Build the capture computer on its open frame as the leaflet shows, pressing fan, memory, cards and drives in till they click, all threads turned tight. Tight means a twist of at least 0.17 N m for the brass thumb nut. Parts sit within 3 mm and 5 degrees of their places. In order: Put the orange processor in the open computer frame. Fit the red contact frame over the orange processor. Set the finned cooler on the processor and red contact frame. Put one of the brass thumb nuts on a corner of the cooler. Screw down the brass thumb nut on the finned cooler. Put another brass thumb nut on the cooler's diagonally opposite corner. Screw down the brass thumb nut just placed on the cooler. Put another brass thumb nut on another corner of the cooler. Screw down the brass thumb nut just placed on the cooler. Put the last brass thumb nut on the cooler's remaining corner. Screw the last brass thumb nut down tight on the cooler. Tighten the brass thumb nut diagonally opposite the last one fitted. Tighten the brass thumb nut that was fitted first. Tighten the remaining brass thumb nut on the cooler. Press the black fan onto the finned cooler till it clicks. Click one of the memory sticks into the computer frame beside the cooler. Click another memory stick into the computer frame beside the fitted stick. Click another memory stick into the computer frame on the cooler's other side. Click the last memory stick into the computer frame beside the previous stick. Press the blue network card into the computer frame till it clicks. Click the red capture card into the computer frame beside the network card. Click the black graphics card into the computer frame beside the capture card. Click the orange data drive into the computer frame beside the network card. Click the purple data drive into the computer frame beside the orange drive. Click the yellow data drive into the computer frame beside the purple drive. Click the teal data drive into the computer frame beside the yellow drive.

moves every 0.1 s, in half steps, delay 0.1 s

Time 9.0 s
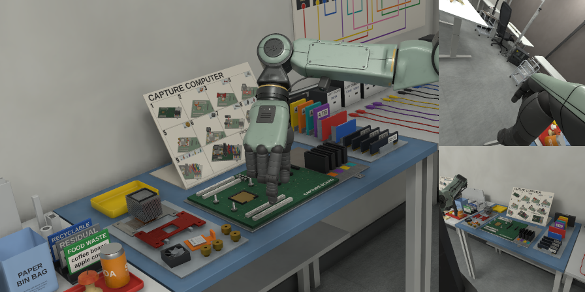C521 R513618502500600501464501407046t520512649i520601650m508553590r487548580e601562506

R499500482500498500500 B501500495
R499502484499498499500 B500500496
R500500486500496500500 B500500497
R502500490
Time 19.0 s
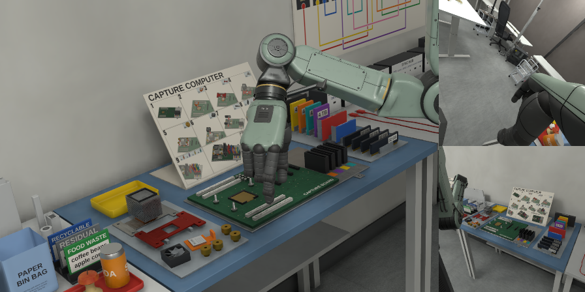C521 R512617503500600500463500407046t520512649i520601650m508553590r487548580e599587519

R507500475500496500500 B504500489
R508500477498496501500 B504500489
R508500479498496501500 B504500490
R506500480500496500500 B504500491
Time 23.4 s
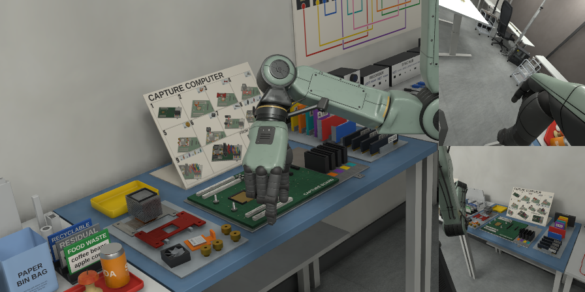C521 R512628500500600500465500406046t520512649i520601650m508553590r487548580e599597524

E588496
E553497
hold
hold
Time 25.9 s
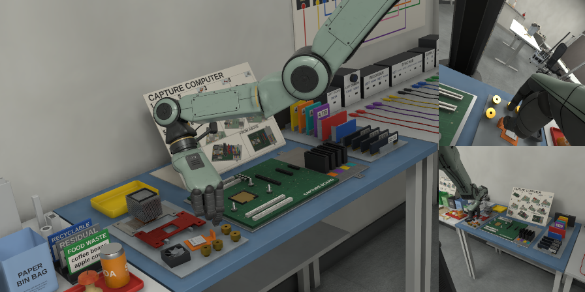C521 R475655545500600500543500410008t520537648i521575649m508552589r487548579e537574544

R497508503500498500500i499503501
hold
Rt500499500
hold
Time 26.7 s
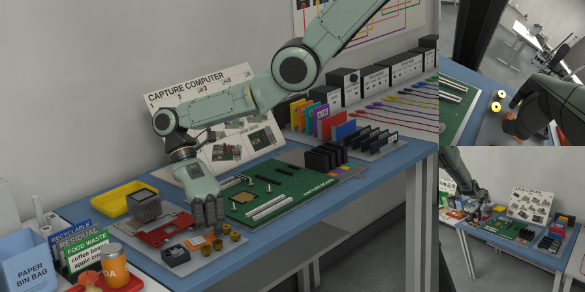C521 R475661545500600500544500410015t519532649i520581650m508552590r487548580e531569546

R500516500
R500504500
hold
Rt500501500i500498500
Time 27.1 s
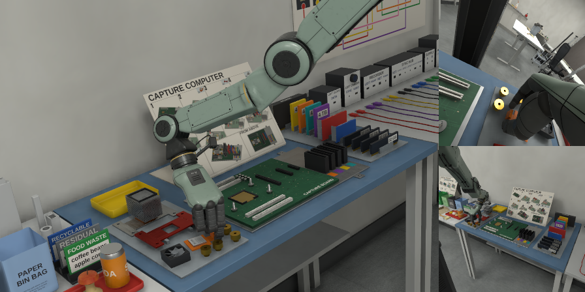C521 R475664546500600500544500410015t519532649i520581650m508552590r487548580e528566547

Rt500504500i500494500
Rt500505500
Ri501493500
R500500500t500504500i501494500
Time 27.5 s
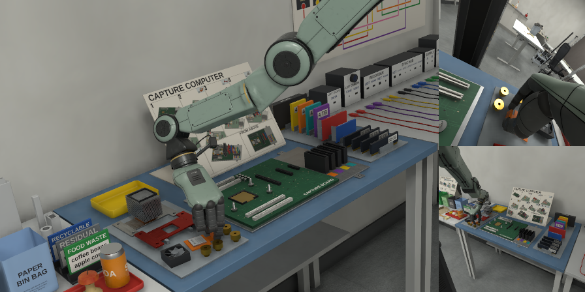C521 R475664546500600500544500410009t520536649i521575651m508552590r487548580e528566547

Rt500504500i501493500
Rt500504499i500495498m500500499r500500499
Rt501510497i502490496m500500496r500500497
Rt502515495i503485494r500500496
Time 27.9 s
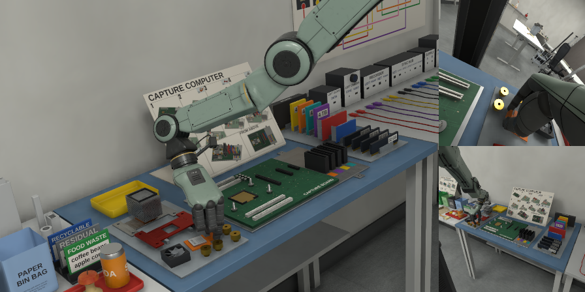C521 R475664546500600500544500410007t519537649i521572651m508552589r487548579e528566547

Ri502486495m500500496
Rt502515495i502485495m500500496r500500497
Rm500500496r500500497
Rm500500496r500500497
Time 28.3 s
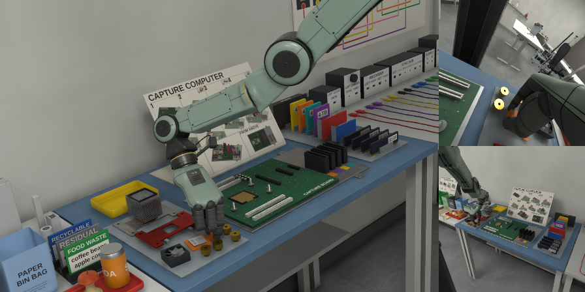C521 R475664546500600500544500410005t520538648i521571650m508553584r487548575e528566547

Rm500500496r500501497
R500496500499502504500m500500496r500501497
R502490501497502510500
R506482502495500509500m500501497r500501497
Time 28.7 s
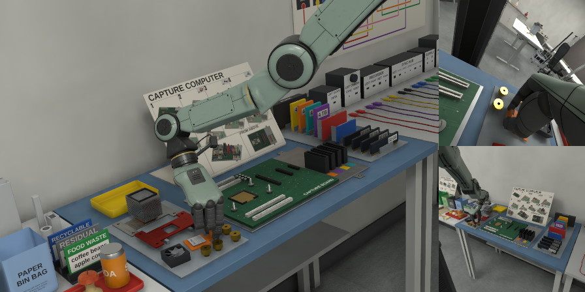C521 R474663545498600500543501410005t520538648i521571650m508553579r487549571e530568546

R506476502496500507500
R506476502499504504500
R512484505499510502500r500502499
R522488511498520499500
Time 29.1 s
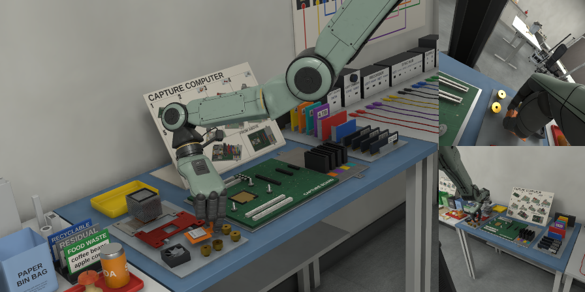C521 R475658546493600498541501409006t520538648i521571650m508554576r487550568e539575545

R533490514500530500500
R541490516500534500500
R544490516500536500500
R542490519500536500500
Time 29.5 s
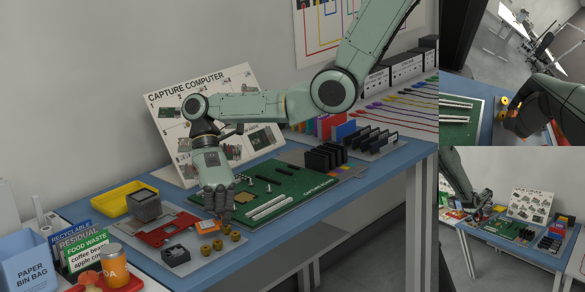C521 R483656549493600499520501402006t520538648i521571650m508554576r487552568e551583544

R537490521500536500500
R534490525500538500500
R532492527500538500500
R530492533500536500500
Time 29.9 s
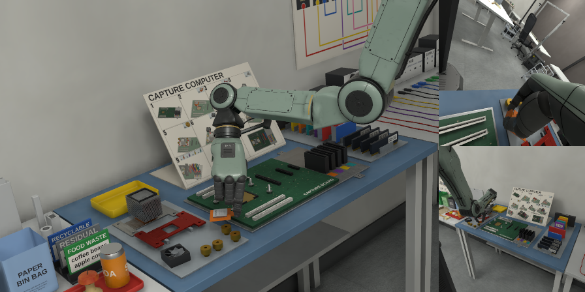C521 R491654554492600502491501400006t520538648i521571650m508554576r487552568e566590542

R526490535500536500500
R521490541500536500500
R518490544500536500500
R514490548500536500500
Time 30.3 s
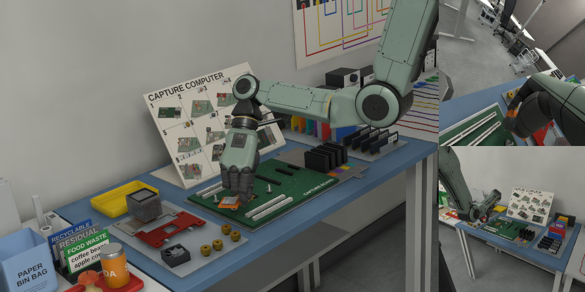C521 R497651563493600503463500407006t520538648i521571650m508554576r487552568e575593540

R512490551500536500500
R511490553500536500500
R511490553500536500500
R509490549502534501500
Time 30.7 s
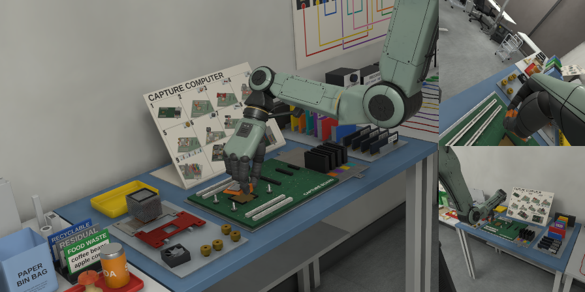C521 R499649574494600504439500421006t520538648i521571650m508554576r487552568e579594540

R507494542503528500500
R504510529501520498500
R503532518500512500500
R501544508502506501500
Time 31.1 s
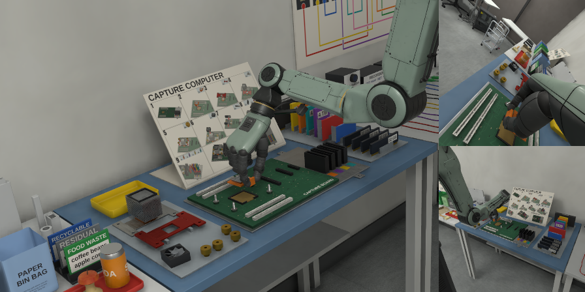C521 R501650582495600505425500434006t520538648i521571650m508554576r487552568e581594541

R500546503
R501530498
R501510498
hold
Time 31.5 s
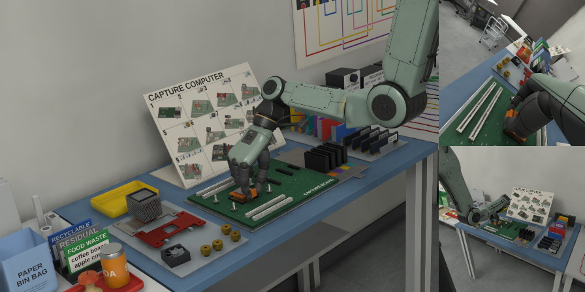C521 R501658583495600506424500435006t520538648i521571650m508554576r487552568e582594541

hold
R500506500500502503500
R500514500500504503500
R501516498
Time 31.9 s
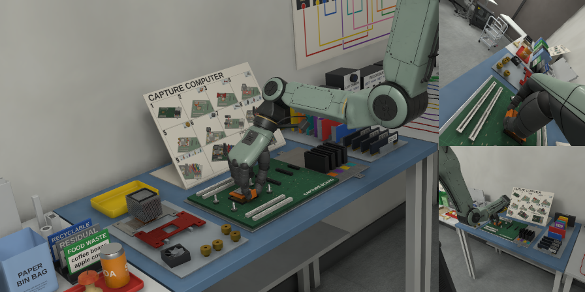C521 R501659583494600506423499436006t520538648i521571650m508554576r487552568e582594540

R500514500
hold
hold
hold
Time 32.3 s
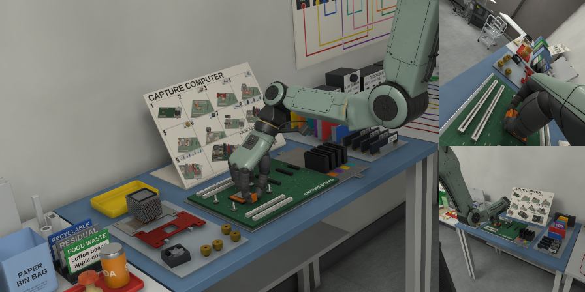C521 R501661583494600506423499437006t520538648i521571650m508554576r487552568e582594540

hold
Rt501508498i501492498
Rt499500500i500499500
Rt500499500i500501500
Rt500499500
Ri500501500
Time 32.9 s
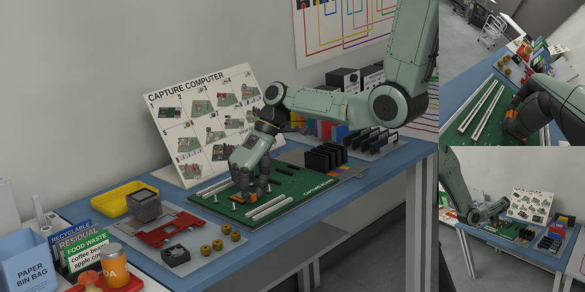C521 R501661583494600506423499437008t519536648i521573651m508554576r487552568e582594540

Rt501499500
Rt500496500i499504500
Rt500496500i499504499
Rt500498500m500500502r500499502
Ri500503500m500498505r500497507
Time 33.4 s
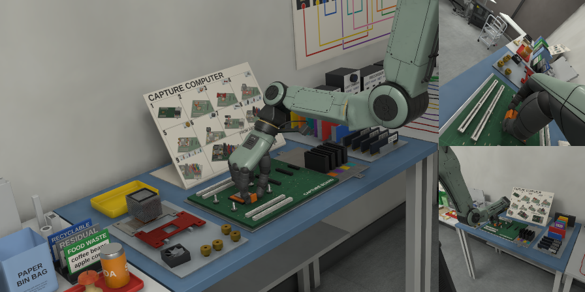C521 R501661583494600506423499437013t519533648i521576650m508554576r487552568e582594540

R500492500t500501500m500497506r500497508
R500476500m500497506r500498508
R500468500m500501508
R500468500m500502505r500500503
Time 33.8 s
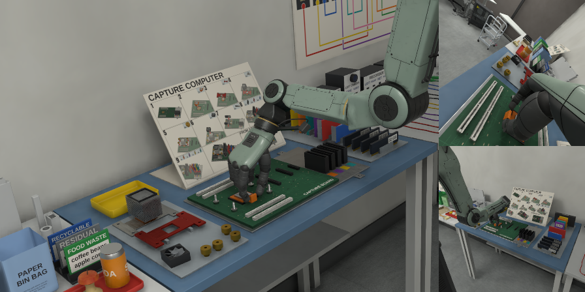C521 R501659583494600506423499437013t520533648i521579650m508551583r487549576e583594540

R501476498m500502504
R500488500r500500501
Rm500500502
hold
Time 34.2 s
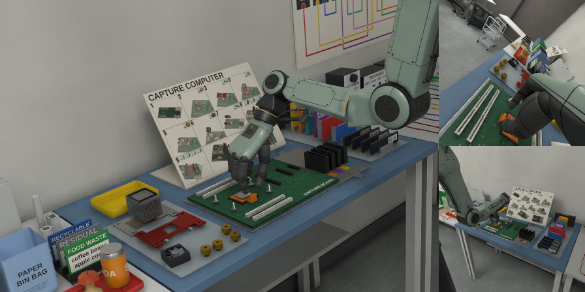C521 R501654583494600506423499437014t520533648i521579650m508552588r487549579e583594539

hold
Rt500497501i499504500m499500501
Rt499480503i499525499m499505513r500500507
Rt500452497i501551491m497533539r498511532
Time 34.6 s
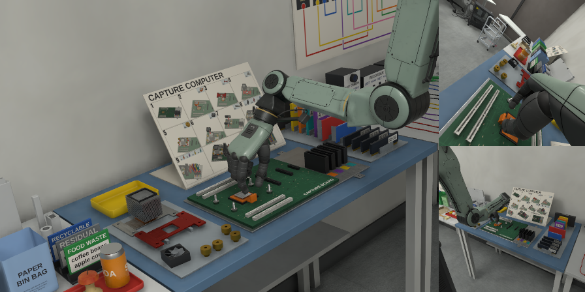C521 R501654583494600506423499437017t519531649i520582650m508552591r487548580e583594540

Rt500436483i503560482m497571541r496554554
Rt500446476i504545480m497590521r494598536
Rt498469480i506525485m500565500r499586511
Rt500489489i505512491r502553488
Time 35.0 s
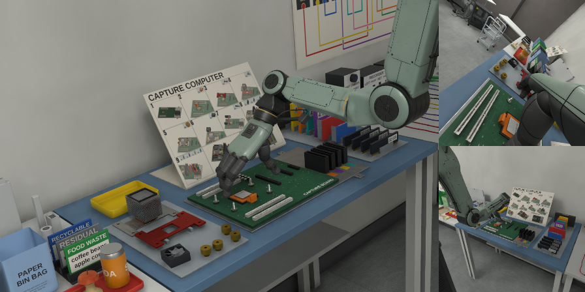C521 R501654583494600506423499437115t519462633i523647632m504634635r481622636e583594540

Rt501497496m501513494r502520490
hold
R491500495t500504503i500496504m500500503r500497504
R472500487498500499500t500506504i500495505r500496505
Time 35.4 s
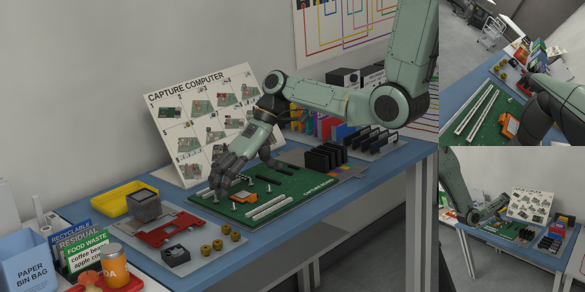C521 R501654583494600506423499437115t520457626i528655626m505655627r484655623e583594540

R448502475m500495505r500495505
R428502464497500497500t500504505i500495504m500495504r500496503
R415500458497498497500t500501501i500499500m500499500
R411500457t500504502i500498501m500499500
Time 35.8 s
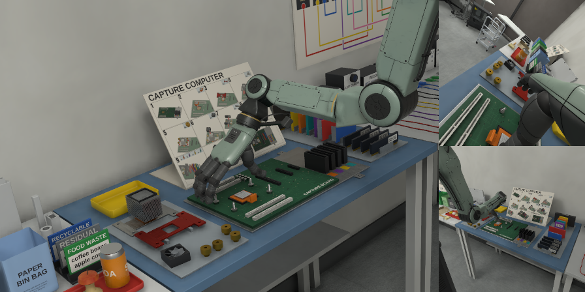C521 R488654577496600505423500436115t520463632i527648632m505648634r484649630e578593541

R411500457496500499500t500501502i500499502m500499501
R412498456496500499500t500502501i500500501m500499500
R411498457497498497500t500505503i500498501m500498501
R409500456t500500501i500499500m500501500
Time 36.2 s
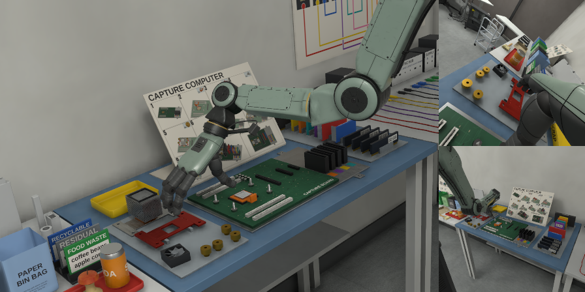C521 R468654567498600503423500436115t520465633i527648633m505648634r484648630e565589545

R415500458497500500500t500502502i500497502m500500501
R427500463497500500500t500505503i500496503m500498501
R446506474497500500500t500497499i500501500m500499501
R467516486t500498499i500502499
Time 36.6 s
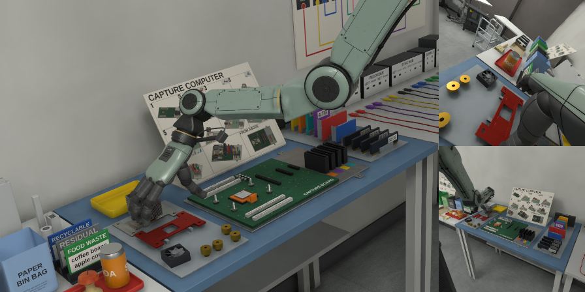C521 R451655558500600501424501435115t520470636i527644635m505647635r484648630e549582546

R487516494t500494498
R497508497t500498499
R500502500
hold
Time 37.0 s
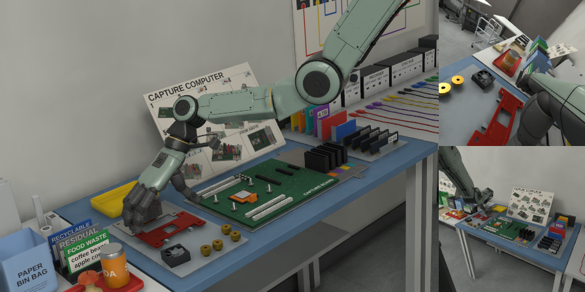C521 R448657557500600500424500435115t520465635i527647634m505647635r484648630e544578547

hold
R502514501
R502526501
R502530501
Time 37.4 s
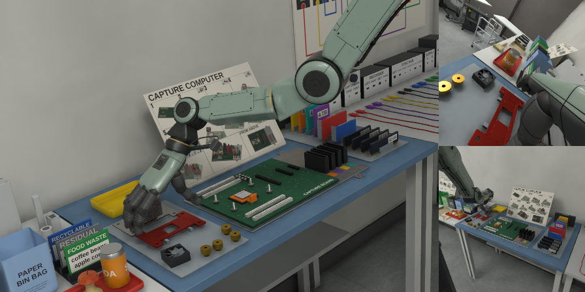C521 R448660557500600500424500435115t520465634i527647634m505647635r484648630e544578547

R500526500
R501524498
R503520500500498500500
R502510501
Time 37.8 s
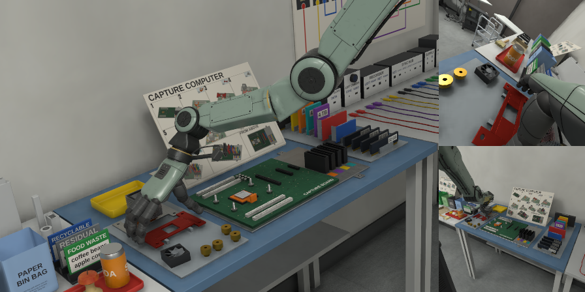C521 R448665557500600500424500435115t520465634i527647634m505647635r484648630e542577548

R499502502
hold
Rt500501501i500499501m500499501r500499501
Rt500505503i500496504m500495504r500496504
Rt500509505i500492507m500492507r500492507
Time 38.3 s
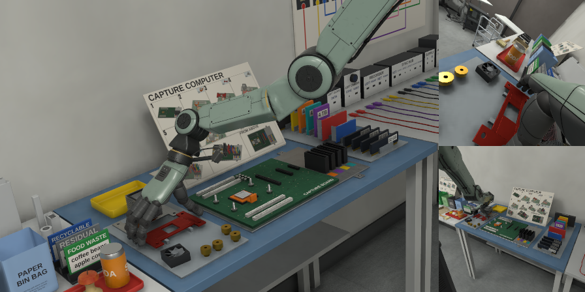C521 R448666557500600500424500435115t520465634i527646634m505647635r484648630e541576549

Rt500511506i500490508m500490508r500490508
Ri500489508m500489508r500489508
Rt500499500i500498500m500500499r500499500
R503504500t499501500i500496500m500500497r500497501
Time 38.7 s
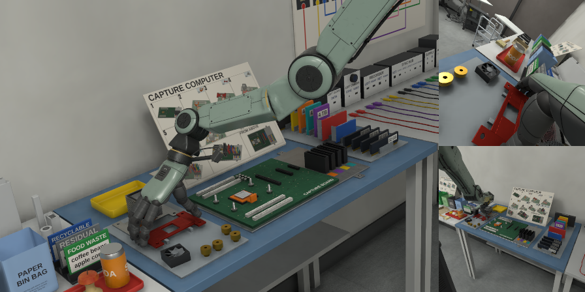C521 R448666557499600500424500435115t520471638i527640641m505639643r484639639e541576549

Rt499508504i500495500m500500497
Rt499509505m500498500r500499500
Rt499512505i500490505m500494503r500498501
Rt499513504m500493503
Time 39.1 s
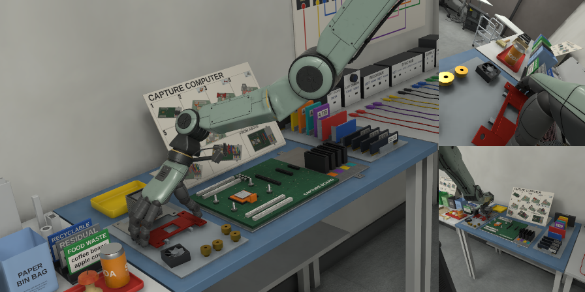C521 R449666557500600500424500435115t520471639i527639640m505640641r484639638e541576549

Ri500490505m500494503r500498500
Rr500498501
R500498500m500493502
R498480499
R500460500
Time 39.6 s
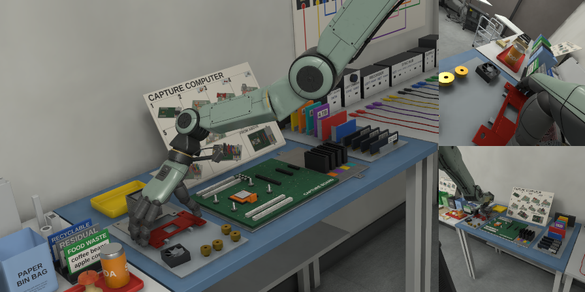C521 R449666557500600500424500435115t521473639i527640641m505640642r484640638e541576549

R509454508
R524464518
R543478533
R561492545
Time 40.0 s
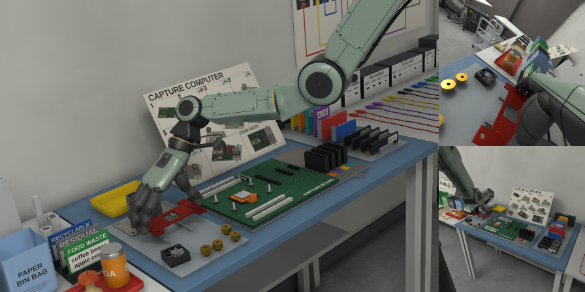C521 R451657559500600500424500435115t521473639i527640641m505640642r484640638e547580547

R575498554t497511504i500488505r501496501
R581498559
R582498560
R581498562
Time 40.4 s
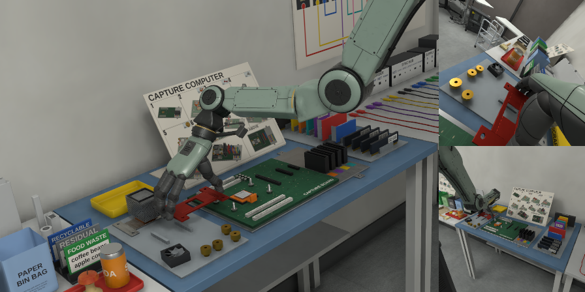C521 R466656570499600500424499435115t520473639i527639641m505639642r484639638e558585549

R581498562
R581500562
R573500556
R561502545
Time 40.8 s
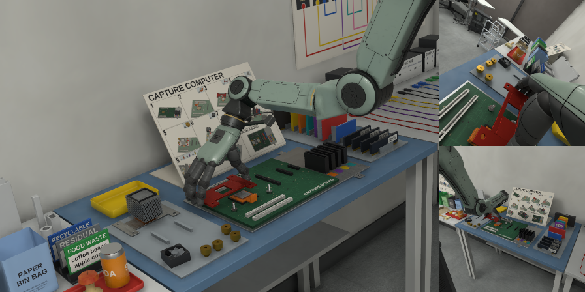C521 R484655584499600500424499435115t520473639i527639641m505639642r484639638e568589550

R540510530
R520520517
R508516506
hold
